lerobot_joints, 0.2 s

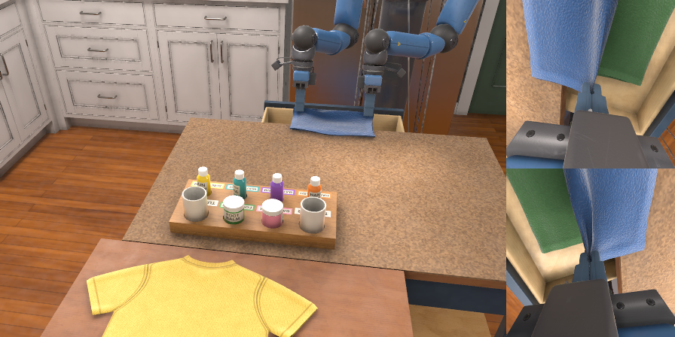R joints 26 -3 114 7 -98 -114, 432 -360 832, 25 0 -97, 97 -1 25, 5. L joints -50 17 88 -11 -96 -43, 433 -137 831, 26 0 -97, -97 0 -26, 4. Torso joints 668. Base. Camera 1828 -295 1541, -81 -13 -57, -15 99 -1
{"right_j1.pos": 26.1, "right_j2.pos": -2.9, "right_j3.pos": 114.1, "right_j4.pos": 6.5, "right_j5.pos": -97.8, "right_j6.pos": -113.9, "right_grip.pos": 6, "left_j1.pos": -49.9, "left_j2.pos": 17.4, "left_j3.pos": 88.3, "left_j4.pos": -11.3, "left_j5.pos": -95.8, "left_j6.pos": -42.5, "left_grip.pos": 5, "t1.pos": 667.9, "forward.pos": 0.0, "left.pos": 0.0, "turn_left.pos": 0.0}

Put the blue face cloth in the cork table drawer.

{"right_j1.pos": 26.4, "right_j2.pos": -4.1, "right_j3.pos": 113.6, "right_j4.pos": 6.1, "right_j5.pos": -97.0, "right_j6.pos": -114.6, "right_grip.pos": 5, "left_j1.pos": -50.5, "left_j2.pos": 16.5, "left_j3.pos": 87.9, "left_j4.pos": -10.5, "left_j5.pos": -95.1, "left_j6.pos": -41.6, "left_grip.pos": 4, "t1.pos": 667.9, "forward.pos": 0.0, "left.pos": 0.0, "turn_left.pos": 0.0}
